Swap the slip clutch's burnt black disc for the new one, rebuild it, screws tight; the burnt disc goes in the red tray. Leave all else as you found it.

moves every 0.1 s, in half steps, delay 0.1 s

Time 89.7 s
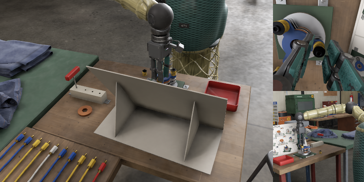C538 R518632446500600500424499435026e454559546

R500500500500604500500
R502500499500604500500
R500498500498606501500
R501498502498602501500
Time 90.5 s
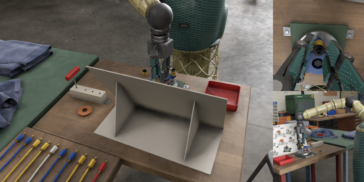C538 R518632446500600500434500575026e465544549

R502498501500608500500
R500500500500610500500
R500498500500608500500
R500498500498608501500
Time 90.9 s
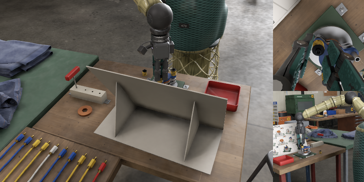C538 R518632447500600500521500598026e475535551

R500498500498608501500
R500498500500592500500
R500498500500548500500
R500500500500512500500
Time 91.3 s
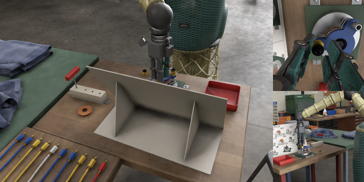C538 R518632447500600499574500567026e484529552

hold
R502500499500500500474
hold
hold
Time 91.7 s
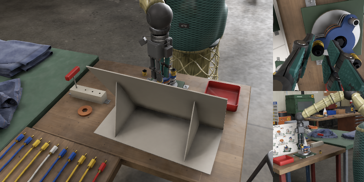C538 R518632446500600499575501566019e484529552

hold
R502500501500482500500
R502500501500440500500
R502500501502404499500
